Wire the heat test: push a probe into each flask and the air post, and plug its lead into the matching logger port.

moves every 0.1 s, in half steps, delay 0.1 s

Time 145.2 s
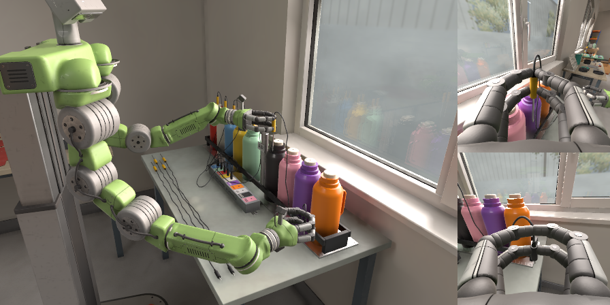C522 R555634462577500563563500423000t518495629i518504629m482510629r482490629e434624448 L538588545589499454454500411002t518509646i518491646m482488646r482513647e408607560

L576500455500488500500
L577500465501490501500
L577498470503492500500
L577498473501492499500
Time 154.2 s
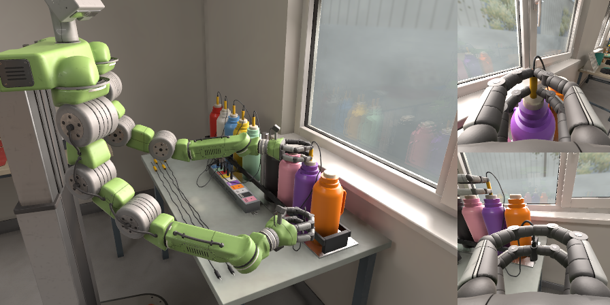C522 R554634462577500564564500423000t518495629i518504629m482510629r482490629e435622448 L568611532594498465465501406000t519507646i518492646m482488646r482512646e433613554

L500502500t500490495i500515493m500517492r500483492
L497500500t500491496i500513494m500516493r500485493
L497500500t500492497i500512495m500514494r500486494
Li500511496r500487495
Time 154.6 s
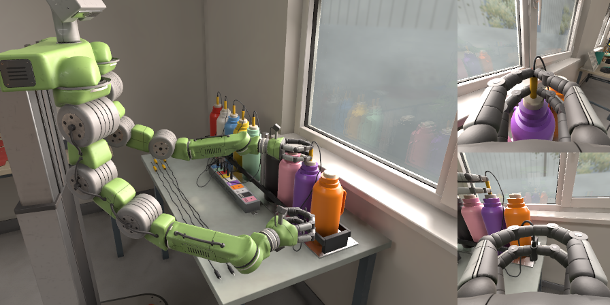C522 R555634462577500564564500423000t518495629i518504629m482510629r482490629e434623448 L568611532594500465465501406000t519508646i518492646m482488646r482512646e432612554

Lt500493497i500510496m500513495
R497498500 Lm500512495r500488495
hold
Li500510496
hold
Lt500494497
hold
hold
hold
hold
hold
Li500509496m500511496r500489496
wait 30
Lt500496498i500507497m500510496r500491496
Lt500502499i500500499m500503498r500497498
Lt500508500i500493500m500496499r500504499
Lt500509501i500491501m500494500r500505500
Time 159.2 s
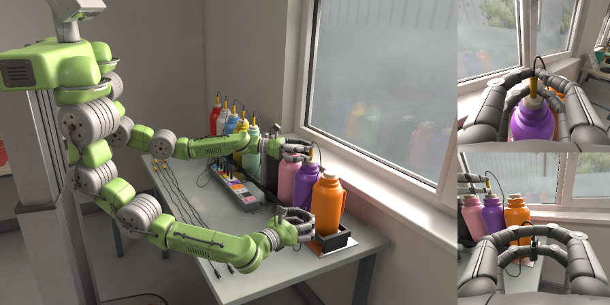C522 R555634462577500564564500423000t518495629i518504629m482510629r482490629e434622448 L568611532594500465465501406003t519510646i518491646m482487647r482513646e432611554

Lt500508501i500490501m500494500r500506500
Lr500504501
Lt500501500i500498500m500499500r500501500
hold
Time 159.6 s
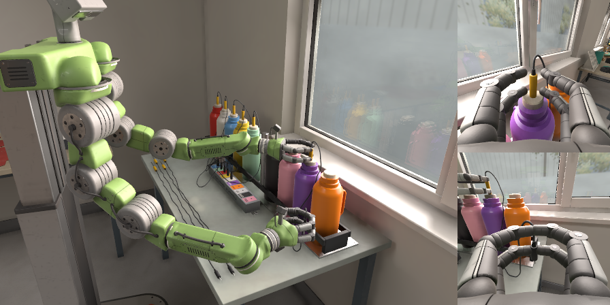C522 R555634462577500564564500423000t518495629i518504629m482510629r482490629e434622448 L569612531594500465465501406022t519519647i518481647m482481646r482519647e432611554

R493498515500498500500 L486494505
R487500535500496500500 L467494512
R479502559500494500500 L446492524
R472502583500490500500 L431490536500502500500
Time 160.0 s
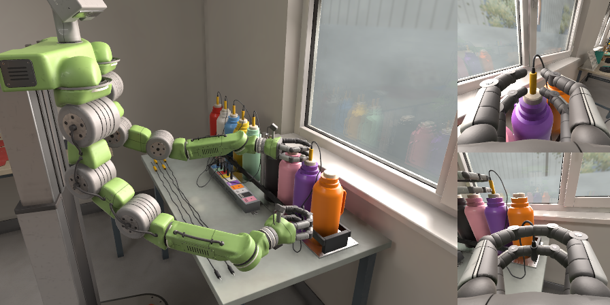C522 R553635467576500565565500424000t518495629i518504629m482510629r482490629e433623450 L564611533594500465465501406021t519518647i518481647m482482646r482518646e429612554

R467504596500488500500 L421490545500506500500
R466506600500488500500 L416490554499510499500
R467506598500488500500 L414490561499510499500
R467506598500488500500 L417490564500512500500
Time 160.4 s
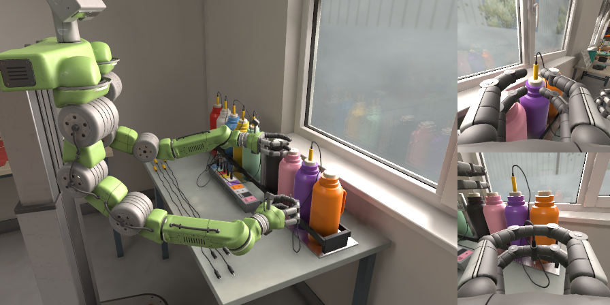C522 R546636487570501571571501430000t518495629i518504629m482510629r482490629e427625455 L547609543592500461461500408021t519518647i518481647m482482646r482518646e415616557

R467506598500488500500 L422488569500514500500
R467506598500488500500 L426488576499516499500
R467506596499488499500 L432492582500518500500e485496525
R467506596500488500500 L439498587503520503500e499490531
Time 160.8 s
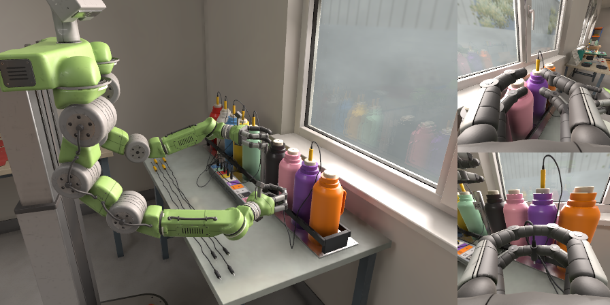C522 R539638509564501577577500436000t518495629i518504629m482510629r482490629e423626458 L531607558588501452452500412021t519518647i518481647m482482646r482518646e404618561

R467508598500488500500 L440508585507518504500e505492534
R467510598500488500500 L438524582511516509500e502494531
R467506596500488500500 L435536574514512512500e497494528
R467504596500488500500 L437546567517510514500e495494524
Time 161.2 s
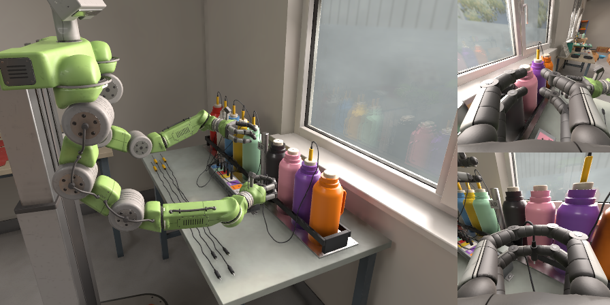C522 R532640530557501582582500443000t518495629i518504629m482510629r482490629e422626461 L517611575581508442442502419021t519518647i518481647m482482646r482518646e403617567

R467504596500488500500 L437552561519510517500e495496521
R467506596500488500500 L435556560522508517500e495494521
R467506596500488500500 L437558558522508517500
R467506596500488500500 L437558558521508519500
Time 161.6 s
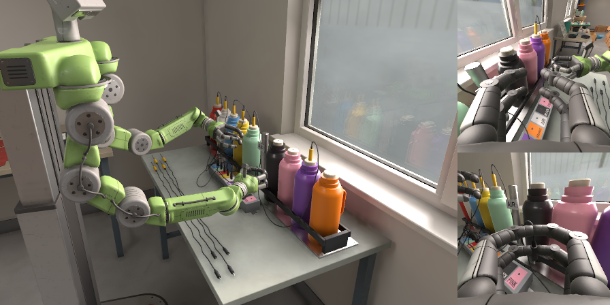C522 R525641552550501587587500450000t518495629i518504629m482510629r482490629e424626465 L503623588576526440437506423021t519518647i518481647m482482646r482518646e401616571

R467506596500488500500 L437558558521508519500
R467506596500488500500 L437558558522508517500
R467506596499490501500 L435558557522508517500
R467506596499490501500 L437558555521508519500
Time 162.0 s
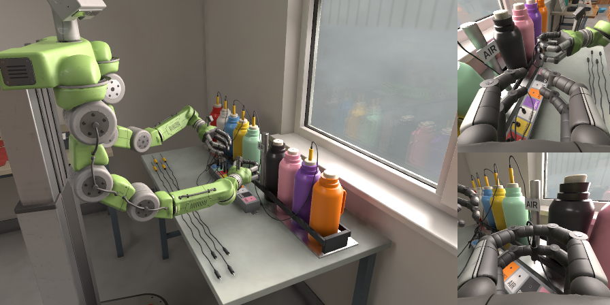C522 R518643573543501590590500457000t518495629i518504629m482510629r482490629e428626472 L490636601568544441432509428021t519518647i518481647m482482646r482518646e400615576

R467506596500488500500 L437556555522508517500
R467510593500488500500 L435554557522508517500
R468524576500490500500 L434550555524508519500
R465540556500494500500 L430548554524508519500
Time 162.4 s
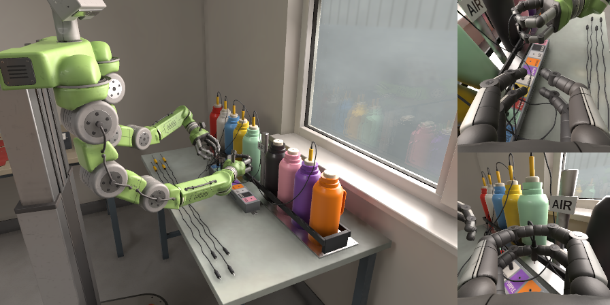C522 R511645594535501594594501465000t518495629i518504629m482510629r482490629e434625483 L476649613558561446426511433021t519518647i518481647m482482646r482518646e399614580

R467552532 L427544554524508519500
R476556512500498500500 L427540554525508520500
R484552501 L426536552526508522500
R490544498 L423532552526508522500
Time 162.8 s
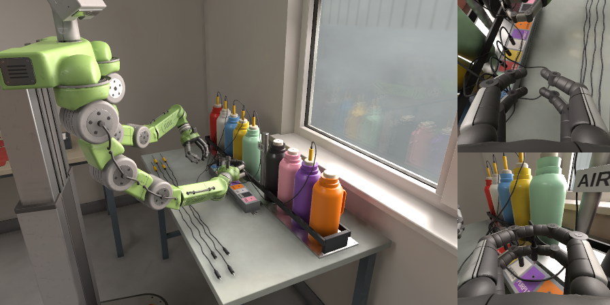C522 R505657601533501594594501467000t518495629i518504629m482510629r482490629e435627489 L459659626545577455421511440021t519518647i518481647m482482646r482518646e398614584

R493530498 L421530554526508522500
R496512499 L420528552526508522500
L418526551526508522500
L418524551526508522500
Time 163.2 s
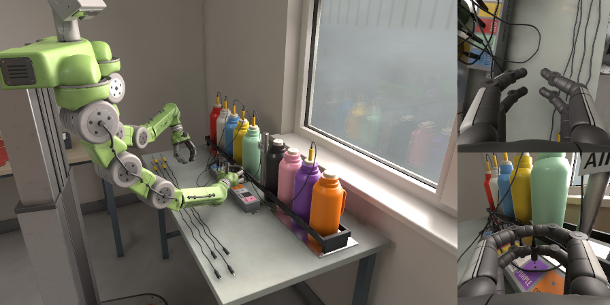C522 R504663601533502594594501467000t518495629i518504629m482510629r482490629e436627490 L442667638530590468416509447021t519518647i518481647m482482646r482518646e396615585

L418524554526508522500e490526504
Re501498501 L420526552526508522500e491532503
L420528552526508522500
R500496500500500500500 L420526552528508520500
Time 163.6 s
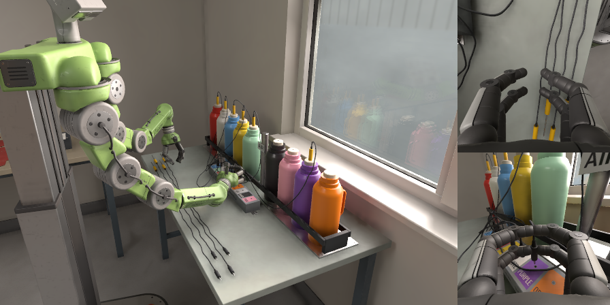C522 R504662601533502594594501467000t518495629i518504629m482510629r482490629e436628490 L424673650514598484412505453021t519518647i518481647m482482646r482518646e393620586

L430522545524508519500
L447516534520506514500
L469508519514504509500
L487504507507502504500
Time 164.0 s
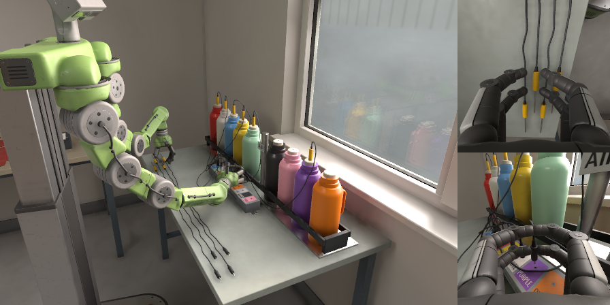C522 R504662601533502594594501467000t518495629i518504629m482510629r482490629e437627491 L410678659501600499409501458021t519518647i518481647m482482646r482518646e391625586

L497500500
Rr500530476
hold
hold
R499496496 L500498497
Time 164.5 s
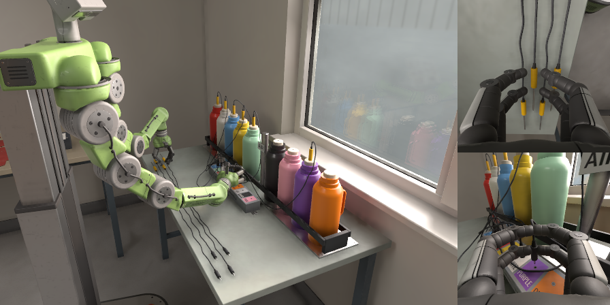C522 R504662601533502594594501467000t518495629i518505630m482511629r482490629e436627491 L409678660500600500409500459021t519518647i518481647m482482646r482518646e391626585

R497496494 L503498494
hold
hold
hold
